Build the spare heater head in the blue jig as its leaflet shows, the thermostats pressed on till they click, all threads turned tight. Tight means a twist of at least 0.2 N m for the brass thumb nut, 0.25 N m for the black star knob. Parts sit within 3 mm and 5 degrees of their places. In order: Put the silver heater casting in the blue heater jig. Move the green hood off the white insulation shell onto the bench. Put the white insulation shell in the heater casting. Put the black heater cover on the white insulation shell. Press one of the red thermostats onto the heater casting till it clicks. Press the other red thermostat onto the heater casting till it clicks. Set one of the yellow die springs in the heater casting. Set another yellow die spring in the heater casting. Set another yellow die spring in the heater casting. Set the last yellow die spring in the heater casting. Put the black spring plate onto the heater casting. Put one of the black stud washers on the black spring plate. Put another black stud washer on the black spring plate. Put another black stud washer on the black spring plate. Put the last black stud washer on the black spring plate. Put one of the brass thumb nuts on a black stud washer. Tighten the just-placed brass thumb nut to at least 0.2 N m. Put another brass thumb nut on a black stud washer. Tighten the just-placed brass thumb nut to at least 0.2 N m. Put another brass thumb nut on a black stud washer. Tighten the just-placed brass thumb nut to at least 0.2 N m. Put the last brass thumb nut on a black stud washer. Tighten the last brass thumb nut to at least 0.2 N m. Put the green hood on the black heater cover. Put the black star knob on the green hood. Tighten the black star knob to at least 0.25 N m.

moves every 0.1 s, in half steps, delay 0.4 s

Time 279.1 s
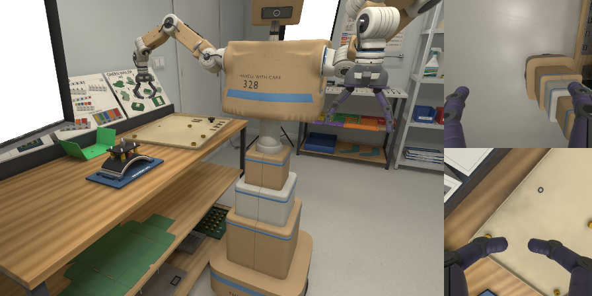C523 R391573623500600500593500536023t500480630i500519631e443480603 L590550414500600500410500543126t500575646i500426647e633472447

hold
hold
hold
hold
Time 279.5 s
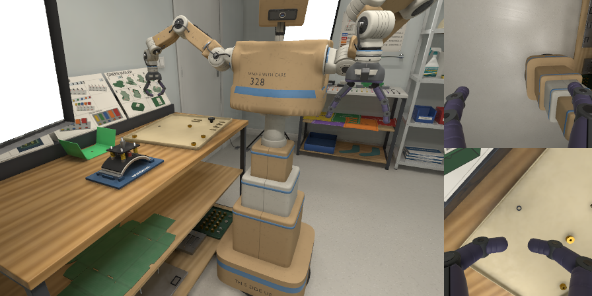C523 R398573637500600499593500536023t500480630i500519631e450480616 L597550429500600500410500543126t500575646i500426647e639472461

hold
R503518502
R503540500
R503560500
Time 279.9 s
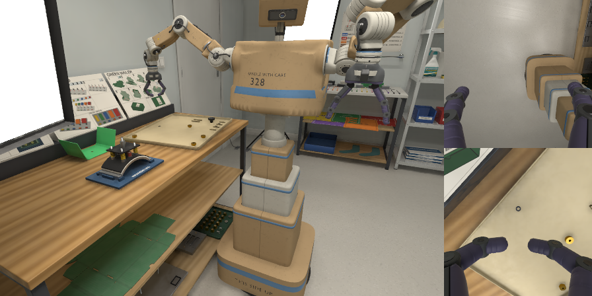C523 R397573636500600500593500536023t500480630i500519631e450480616 L596551428500600501410500543126t500575646i500426647e639472461

R503568502
R503574500
R503576500
R503574500
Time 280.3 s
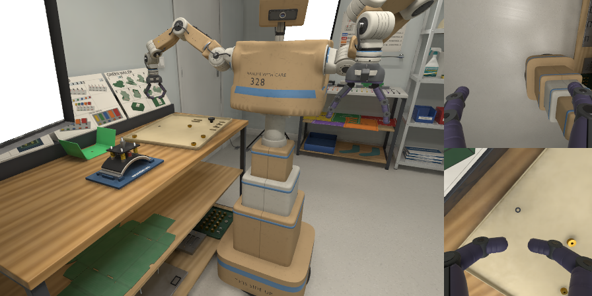C523 R398581636500600500593500536023t500480630i500519631e448484618 L596551428500600500410500543126t500575646i500426647e639472461

R504574501
R503574502
R502572501
R503566500
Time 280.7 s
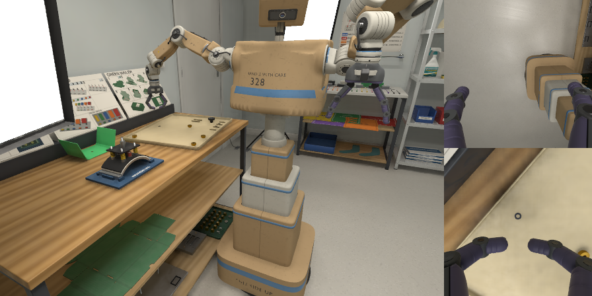C523 R398597636500600500593500536023t500480630i500519631e444494620 L597550428500600500410500543126t500575646i500426647e639472461

R504556501
R504542501
R502528501
R502514501
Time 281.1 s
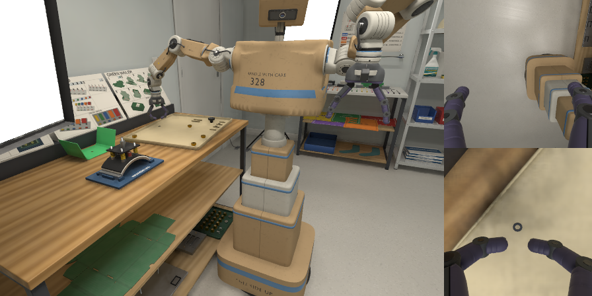C523 R398614636500600500593500536023t500480630i500519631e440505620 L596550428500600500410500543126t500575646i500426647e639472461

hold
hold
hold
hold
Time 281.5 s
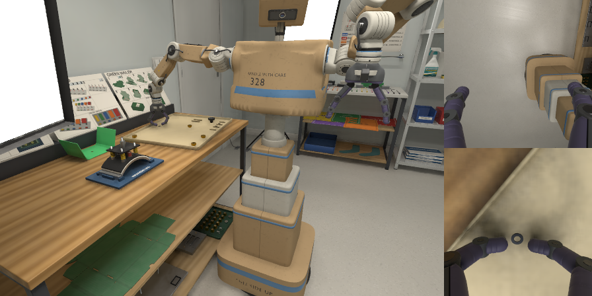C523 R398620636500600500593500536023t500480630i500519631e438510619 L597551428500600500410500543126t500575646i500426647e639472461

hold
hold
R503498502
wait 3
R503498500
R501500498
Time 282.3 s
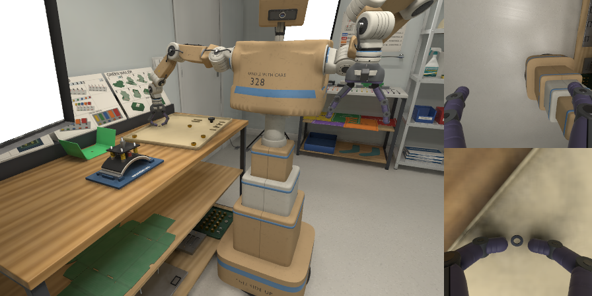C523 R398620636500600500593500536023t500480630i500519631e439510619 L597551428500600500410500543126t500575646i500426647e639472461

R501502498
R501502498
hold
R503500500i500501500
R503502500
R502496501t500499500
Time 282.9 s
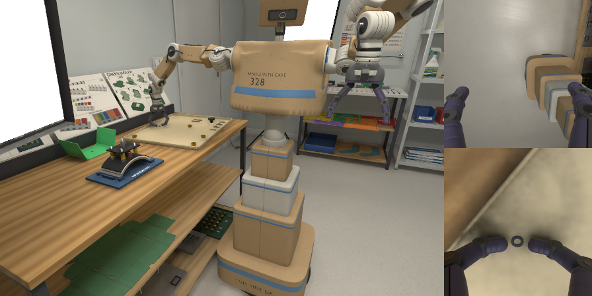C523 R398621636500600500593500536022t500480630i500519630e438511618 L597551428500600500410500543126t500575646i500426647e639472461

Ri500501501
Rt500499501
hold
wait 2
R503498500t500505500i500495500
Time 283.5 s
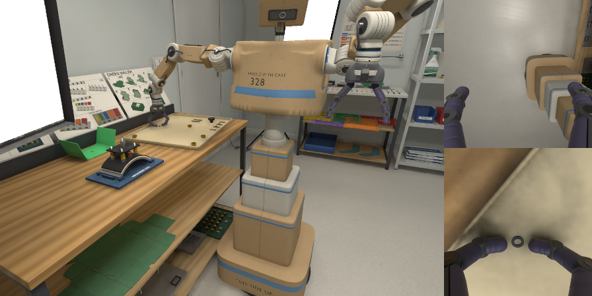C523 R398621636500600500593500536024t500479630i500520631e438511618 L597551428500600500410500543126t500575646i500426647e639472461

hold
Rt500505500i500495500
R503500502t500503500i500495500
Rt500502500i500495500
Rt500502500i500495500
Rt500503500i500495500
Rt500499500i500499500
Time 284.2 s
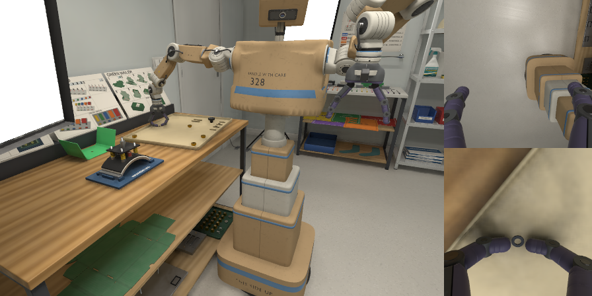C523 R398621636500600500593500536014t500484630i500515630e438511618 L597551428500600500410500543126t500575646i500426647e639472461

Rt500501499i500496498
Rt500502498i500495497
Rt500503499
hold
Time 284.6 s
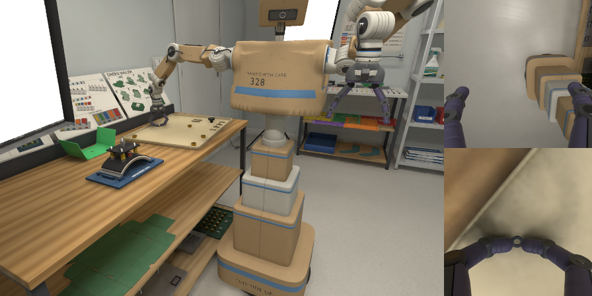C523 R398621636500600500593500536009t500485630i500511630e438511618 L597551428500600500410500543126t500575646i500426647e639472461

hold
R502496501
R503494500
R503488500
R503482500
R502476501
R502466501
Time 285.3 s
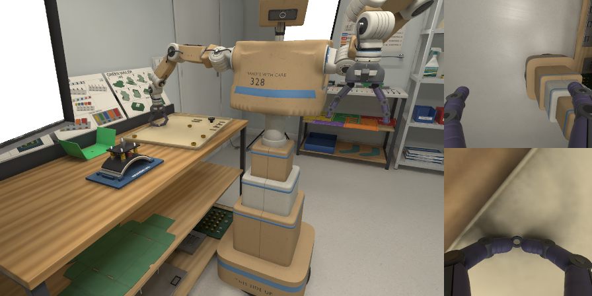C523 R398621636500600500593500536009t500486630i500511630e438511618 L596551428500600500410500543126t500575646i500426647e639472461

R502436501
R502406501
R503388500
R505384496
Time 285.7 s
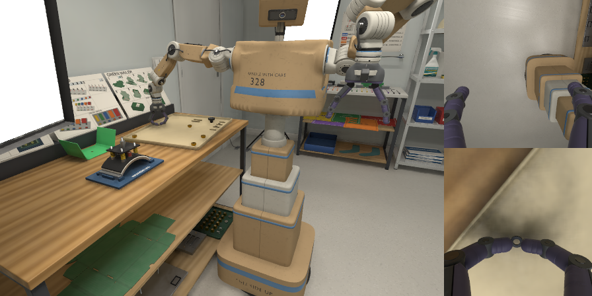C523 R398618636500600500593500536009t500485630i500511630e439507619 L597551428500600500410500543126t500575646i500426647e639472461

R507384488
R508390473
R512408447498502499500
R517426423
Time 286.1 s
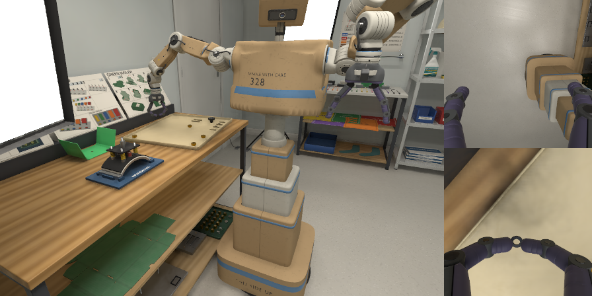C523 R398599636499600500593501536009t500485630i500511630e445492620 L597551428500600500410500543126t500575646i500426647e639472461

R523450405498504499500
R525472396
R524488391498504499500t500504498e502486487
R525496389498504499500
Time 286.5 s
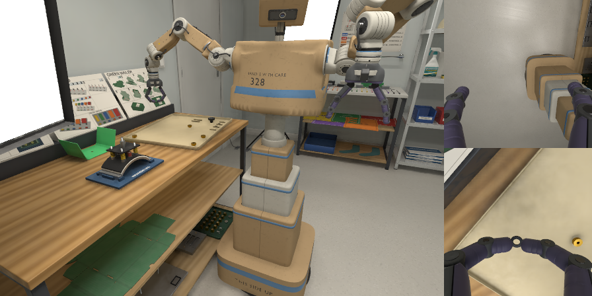C523 R400577626499600500593501536009t500485630i500511630e451477616 L597551428500600500410500543126t500575646i500426647e639472461

R525498389498504499500
R525498389498504499500
R525498389
R525498389498504499500
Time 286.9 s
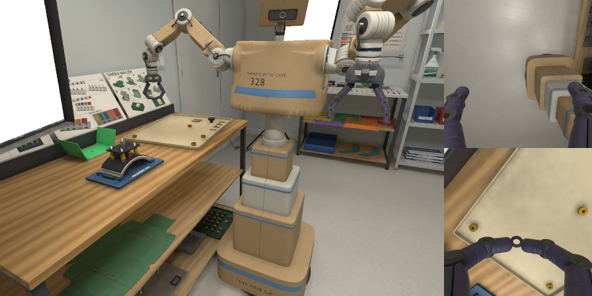C523 R404573603499600501594501533009t500486630i500511630e453473612 L596551428500600500410500543126t500575646i500426647e639472461

R524498391
R526498392498504499500
R525496389
R525496389497502500500
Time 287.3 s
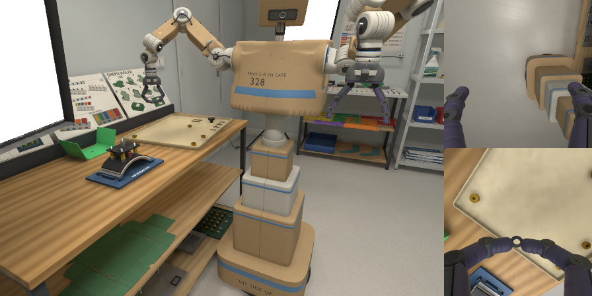C523 R408573582499600501595500531009t500486630i500511630e449473606 L597551428500600500410500543126t500575646i500426647e639472461

R525496389497504500500
R525496386
R524496391498504499500
R525496389
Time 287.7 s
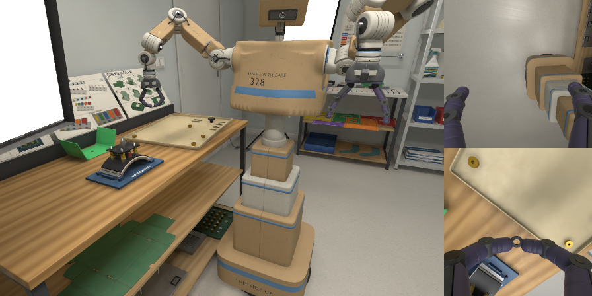C523 R413573560500600501596500529009t500486630i500511630e442474595 L596551428500600500410500543126t500575646i500426647e639472461

R525498389497502500500e494508408
R524498398497502500500e494516418
R519496422e494520438
R513496445497502500500e495520456
